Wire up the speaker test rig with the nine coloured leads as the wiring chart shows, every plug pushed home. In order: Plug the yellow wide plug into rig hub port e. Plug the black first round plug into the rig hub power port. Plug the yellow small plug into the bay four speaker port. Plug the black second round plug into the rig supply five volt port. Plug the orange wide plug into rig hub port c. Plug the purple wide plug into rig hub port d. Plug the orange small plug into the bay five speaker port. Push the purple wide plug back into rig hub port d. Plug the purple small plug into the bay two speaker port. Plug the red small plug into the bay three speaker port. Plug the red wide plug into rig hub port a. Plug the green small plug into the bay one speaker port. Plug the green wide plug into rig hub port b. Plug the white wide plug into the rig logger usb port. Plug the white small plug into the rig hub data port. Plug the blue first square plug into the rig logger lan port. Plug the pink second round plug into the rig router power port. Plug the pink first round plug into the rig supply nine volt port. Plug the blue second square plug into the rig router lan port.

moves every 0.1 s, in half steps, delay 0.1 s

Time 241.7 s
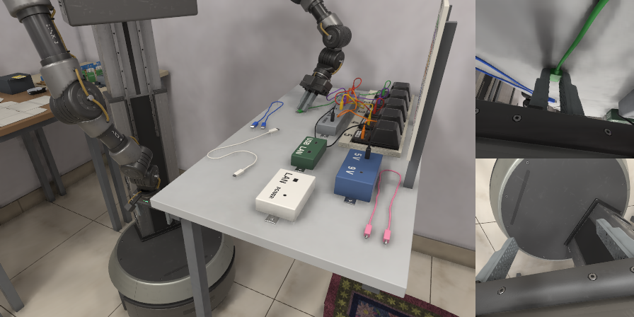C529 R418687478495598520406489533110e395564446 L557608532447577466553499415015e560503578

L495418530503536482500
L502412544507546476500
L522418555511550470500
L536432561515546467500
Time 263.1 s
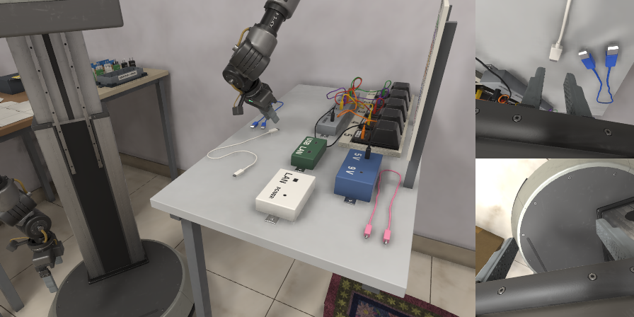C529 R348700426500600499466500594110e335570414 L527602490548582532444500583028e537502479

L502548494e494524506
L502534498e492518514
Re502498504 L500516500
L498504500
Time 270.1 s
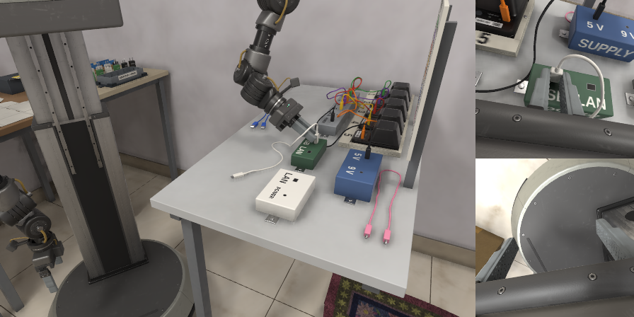C529 R348700426500600499466500594110e335570414 L552599450572555458450500413015e530510500

hold
hold
L502498500500500500510
hold
hold
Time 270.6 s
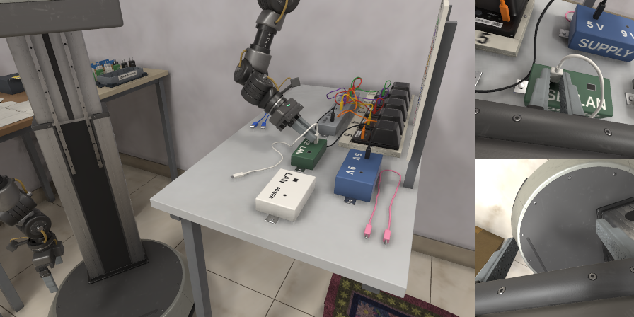C529 R348700426500600499466500594110e335569414 L552598450572555458450500413024e530509500

hold
L494486502
L486458507
L476428513502498506500
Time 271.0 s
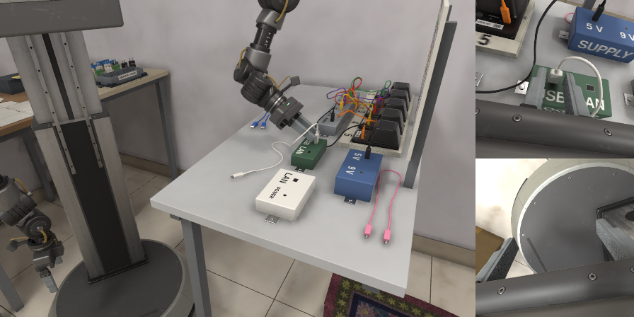C529 R348700426499600499466500594110e335569414 L551595450572555458450500413025e530507501

L465406517501494514500
L458406512501490524500
L454418506501486532500
L454434500501486536500
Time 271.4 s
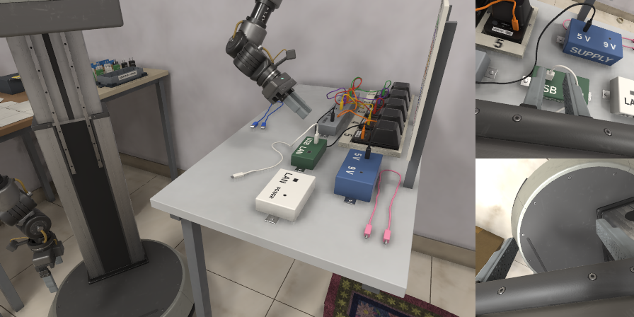C529 R348700426500600499466500594110e335569414 L544578453566565463456494410025e532489508

L456452494501488534500
L460472493501488532500
L464484491503490530500
L466488493503490528500
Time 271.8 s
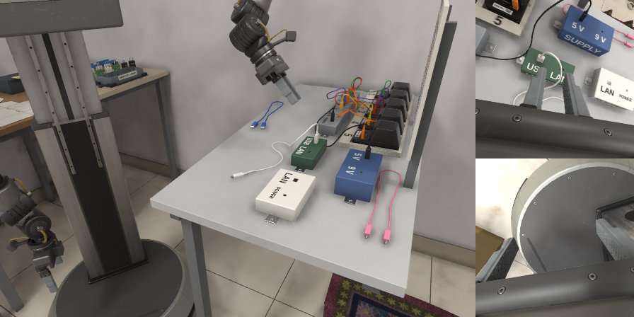C529 R348700426500600499466500594110e335570414 L536571450554578468466486407025e531471514

L466490491503488528500e500466490
L463498485503486532500e509488474
L461502483505486536500e515508471
L457508476505484540500e513528470
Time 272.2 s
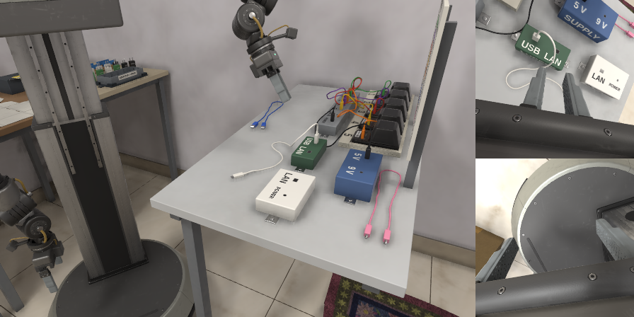C529 R348700426499600499466501594110e336569415 L530570448541587472475481405025e532467512

L449514468504480548500
L439522460506476554500
L436526454506476556500
L436532450506476556500
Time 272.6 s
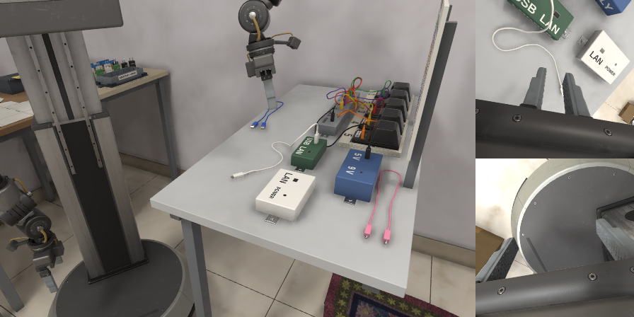C529 R348700426500600499466500594110e335570414 L518573440510597478497479402025e535479505

L438534448504476556500
L438536448504476556500
L444540450504478556500
L448544452502478556500
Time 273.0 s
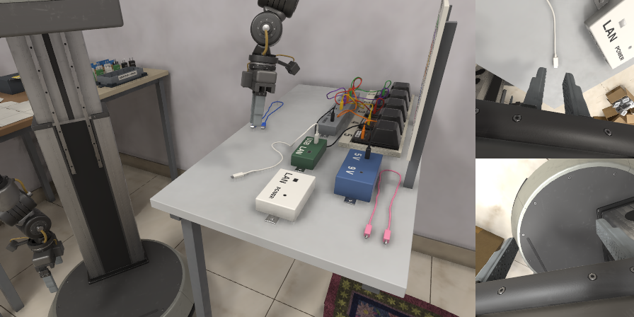C529 R348700426500600499466500594110e335570414 L506581430477595480520485403025e535493499

L453550458502478556500
L459558467502478554500
L471570475502480548500
L481574485503486536500
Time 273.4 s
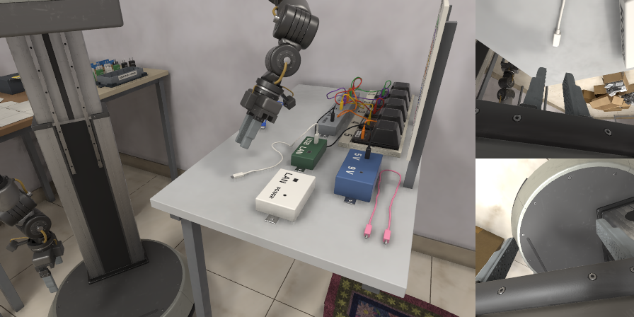C529 R348700426500600499466500594110e335570414 L499590423450583476536495407025e534502495

L490566492501492518500
L496550498
L500526500
L500508502500500500500
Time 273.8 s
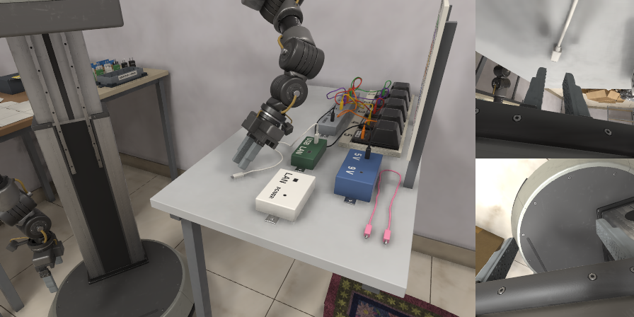C529 R348700426500600499466500594110e335570414 L497602421441577474541501409025e531514491

hold
hold
L498514502
L496528504498502498500
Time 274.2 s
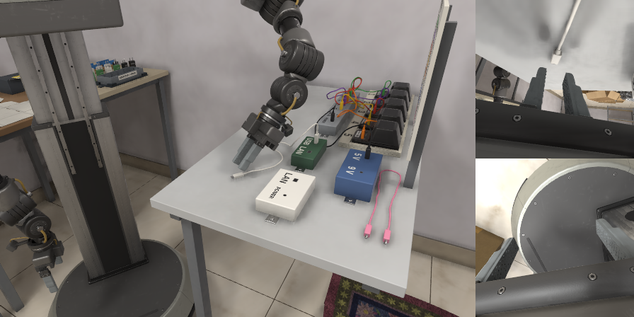C529 R348700426500600499466500594110e335570414 L497602422441577474541501409025e531514491

L496534504
L500528502
L500518500
hold
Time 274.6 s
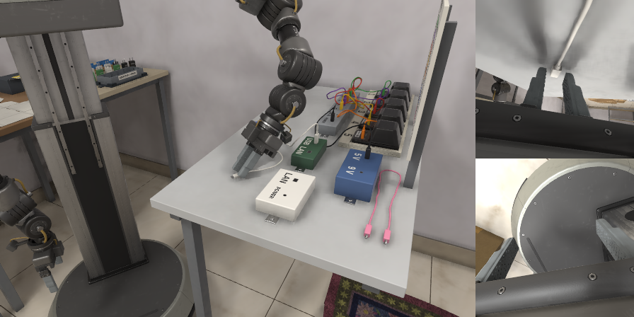C529 R348700426500600499466500594110e335570414 L497608422441577474540500408025e529517490

hold
L500498500500500500475
hold
hold
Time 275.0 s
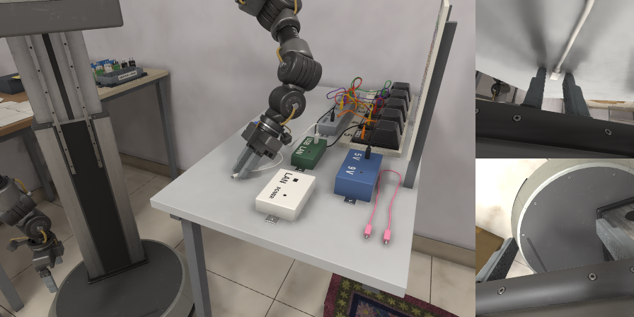C529 R348700426500600499466500594110e335570414 L496609422441577474540500408018e529518489

L500500500
hold
hold
L502468502500500498500
L506434504500502492500
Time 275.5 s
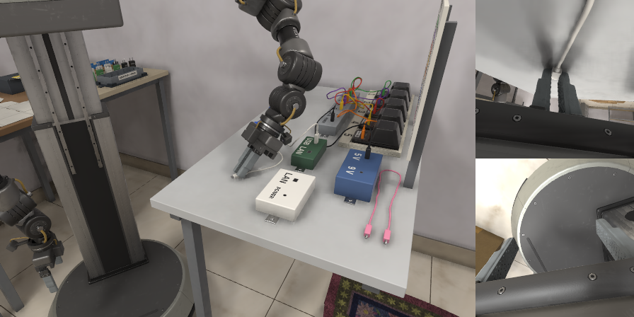C529 R348700426500600499466500594110e335570414 L496608422441577474540500408012e529518489

L517408519499510476500
L531402535497518462500
L550410558498522452500
L565426574498524450500
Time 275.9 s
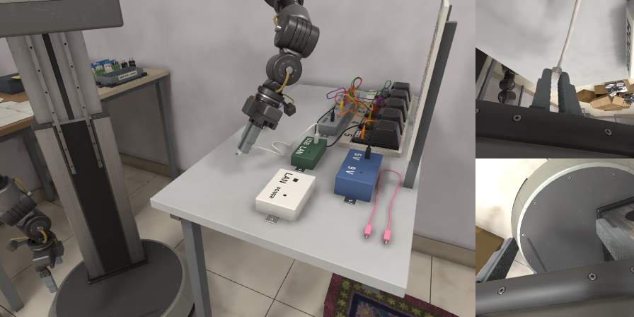C529 R348700426500600499466500594110e335569414 L502589428458588478530490405012e534499498

L577442587498524452500
L581454591498522456500
L583460595498520456500
L583464595497518458500e481370533
